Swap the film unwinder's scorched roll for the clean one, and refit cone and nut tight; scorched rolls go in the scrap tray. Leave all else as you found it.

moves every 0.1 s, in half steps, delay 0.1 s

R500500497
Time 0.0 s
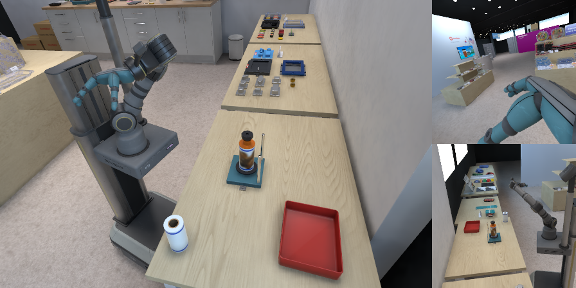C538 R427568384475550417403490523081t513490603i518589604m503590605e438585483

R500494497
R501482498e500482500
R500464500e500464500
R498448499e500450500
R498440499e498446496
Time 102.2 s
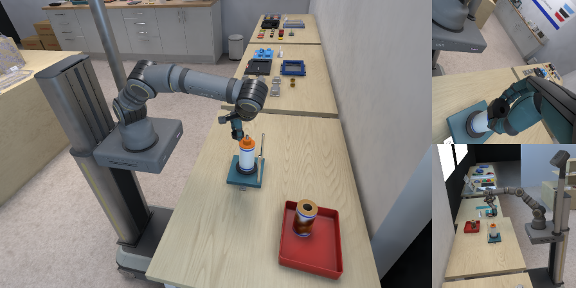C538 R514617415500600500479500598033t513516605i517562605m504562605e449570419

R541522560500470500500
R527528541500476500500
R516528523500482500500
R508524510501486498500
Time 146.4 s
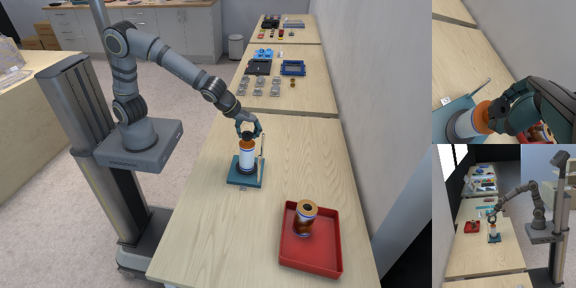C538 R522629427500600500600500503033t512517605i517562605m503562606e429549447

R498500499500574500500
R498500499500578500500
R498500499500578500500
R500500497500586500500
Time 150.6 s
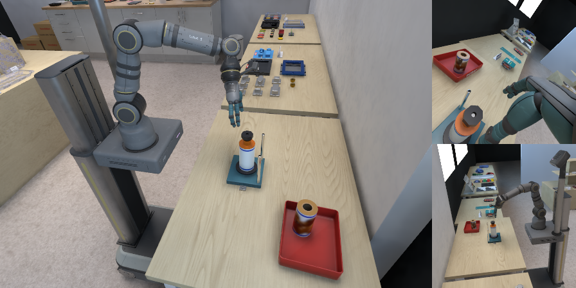C538 R514609429522597494475500403080t513493604i518586605m503586606e431549456

R481478503498502486500
R486484502498500489500
hold
hold
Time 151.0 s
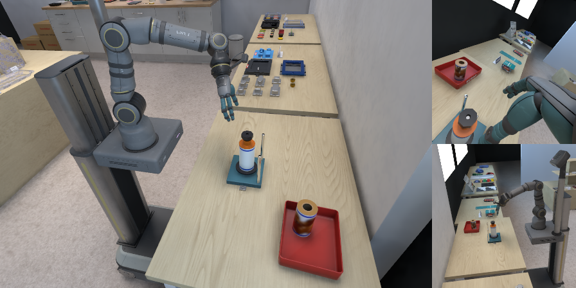C538 R511605430532594492475500403080t513493604i518586605m504586606e423548456

R500498500
hold
hold
hold
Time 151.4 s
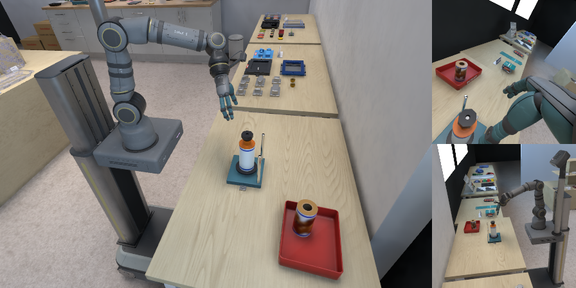C538 R510604430533594492475500403080t513493604i518586605m504586606e422547456

hold
hold
hold
hold
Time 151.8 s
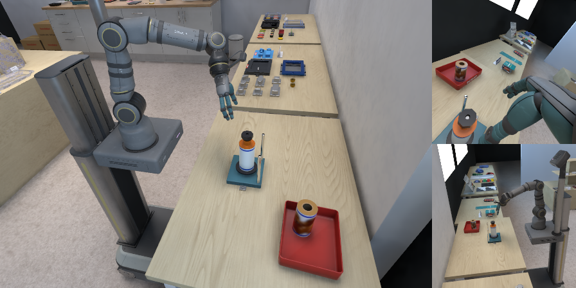C538 R510604430533594492475500403080t513493604i518586605m504586606e422547456

done
